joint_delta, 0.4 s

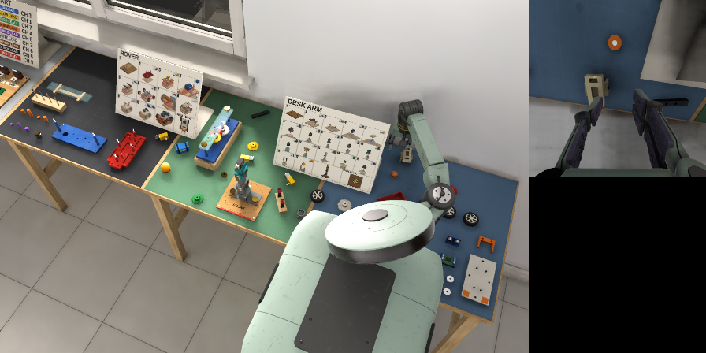R joints 30 94 -83 66 -93 91 -155, 896 34 93, 13 3 -99, -18 98 0, 48. Torso joints 591. Base. Camera -449 -24 1669, 51 26 -82, 41 -91 -3

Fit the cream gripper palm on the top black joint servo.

R501489492502492487501500 B500500500
